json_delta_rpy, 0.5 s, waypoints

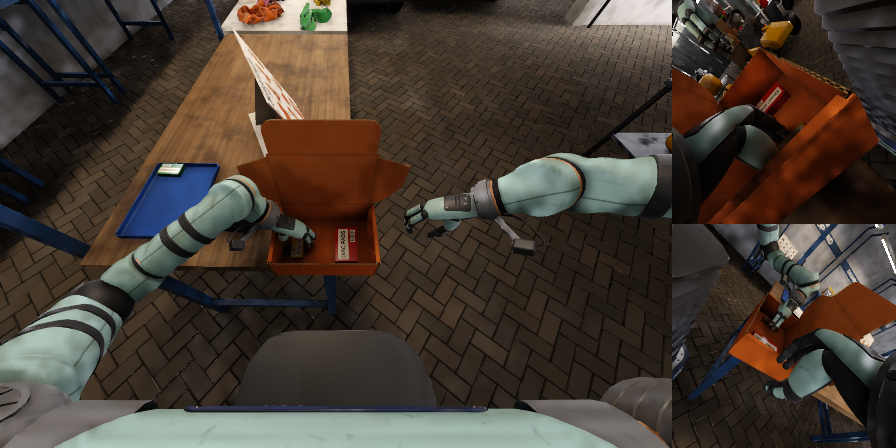R 367 -176 937, 3 13 -99, 25 96 14, 29, tips 13 18 104, 18 60 105, 4 60 105. L 394 95 818, 0 0 -100, 1 100 0, 26, tips 13 -19 105, 17 -57 105, 3 -57 105. Base. Head 0 50. Camera 142 -1 1336, 52 0 -86, 0 -100 0

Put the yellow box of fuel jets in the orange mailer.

{"right": {"position": {"x": 0.1, "y": -0.1, "z": -0.3}, "thumb": {"thumb_x": -0.5, "thumb_y": -0.4, "thumb_z": 0.2}, "index": {"index_x": -0.5, "index_y": 0.9, "index_z": 0.0}, "middle": {"middle_x": 0.0, "middle_y": 0.1, "middle_z": 0.0}}, "left": {"position": {"x": 0.2, "y": 0.2, "z": 0.0}, "rotation": {"roll": 0.1, "pitch": -0.1, "yaw": 0.1}, "grip": 0.50, "thumb": {"thumb_x": -0.1, "thumb_y": 6.6, "thumb_z": 0.1}, "index": {"index_x": 0.0, "index_y": -8.0, "index_z": 0.1}, "middle": {"middle_x": 0.0, "middle_y": -7.5, "middle_z": 0.2}}, "base": {"forward": 0.1, "left": 0.1, "turn_left": 0.0}}
